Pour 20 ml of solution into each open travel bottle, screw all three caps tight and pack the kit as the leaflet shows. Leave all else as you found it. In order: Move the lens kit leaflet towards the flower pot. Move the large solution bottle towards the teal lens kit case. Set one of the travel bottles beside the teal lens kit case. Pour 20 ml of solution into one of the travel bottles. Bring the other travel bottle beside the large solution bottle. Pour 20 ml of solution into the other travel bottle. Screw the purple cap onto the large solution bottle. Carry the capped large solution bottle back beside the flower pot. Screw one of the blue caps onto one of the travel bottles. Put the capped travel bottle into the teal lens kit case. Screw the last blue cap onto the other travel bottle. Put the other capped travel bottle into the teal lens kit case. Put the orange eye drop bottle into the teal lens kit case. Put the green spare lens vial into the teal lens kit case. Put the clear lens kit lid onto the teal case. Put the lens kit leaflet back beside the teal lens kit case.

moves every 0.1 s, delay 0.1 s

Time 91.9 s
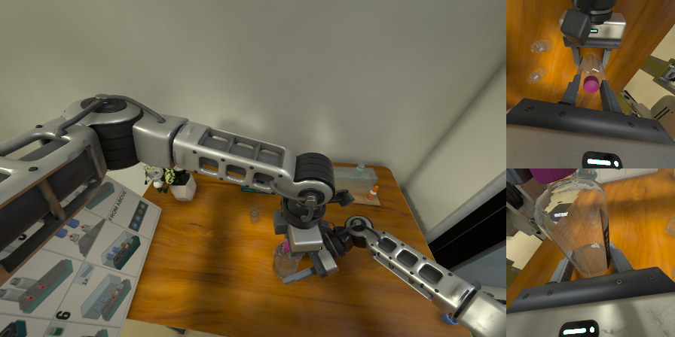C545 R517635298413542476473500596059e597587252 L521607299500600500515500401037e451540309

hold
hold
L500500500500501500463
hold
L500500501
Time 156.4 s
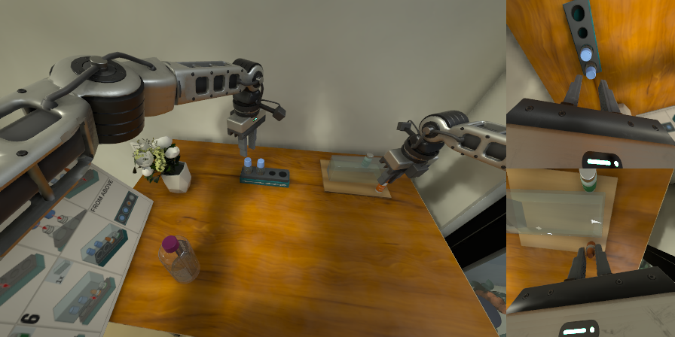C545 R598612352497598517598500520014e615542274 L496596367500600500445500417032e454528309

hold
hold
R500491500 L497492493498491498500
R497482500499499500500 L493481484496480496500
R483474496499496499500 L488469475494469493500e457470499
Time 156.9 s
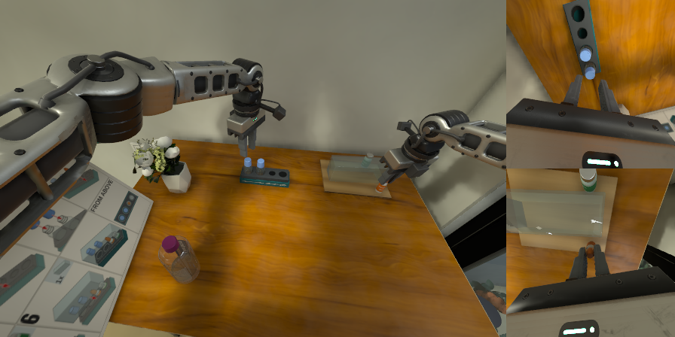C545 R598610352497598517598500521014e615540273 L495594365502600498453499412032e448524310

R468472492498491499500e500487503 L486461467492461490500
R456476494497485499500e494487510 L483459464491458490500
R448482500497480499500 L480461465491460490500
R444489506498477499500 L475466466491464491500
R442492510500474501500 L471470467492469493500
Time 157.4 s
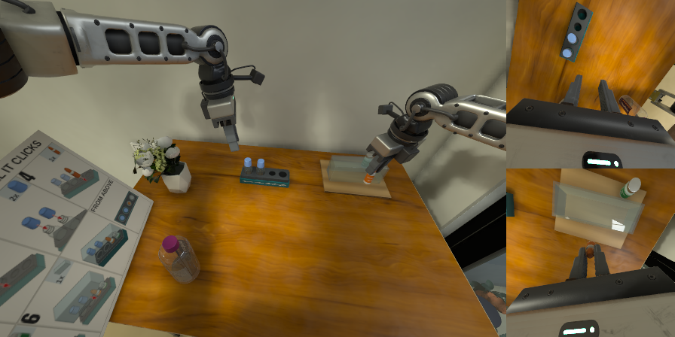C545 R577598350495599512589499545014e610536281 L486574347523597493521488403032e418508301

R442494512500473502500 L465475467493474494500
R442494512500473501500 L460480468495479495500
R442494512501473501500 L456484469496482496500
R442495511502474502500 L454486469496484496500
R444500512502478502500 L453487469496485497500
